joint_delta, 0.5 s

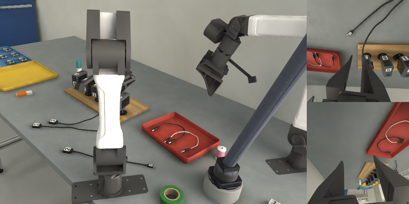R joints 34 4 96 59 83 -20, 337 -104 144, 23 30 -92, -82 57 -2, 75. L joints 6 1 105 66 77 -61, 348 271 107, 11 -23 -97, 93 38 2, 27. Camera -471 347 563, 84 -24 -48, -23 -97 7

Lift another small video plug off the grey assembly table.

R597443604295411178500 L489481626488480144500
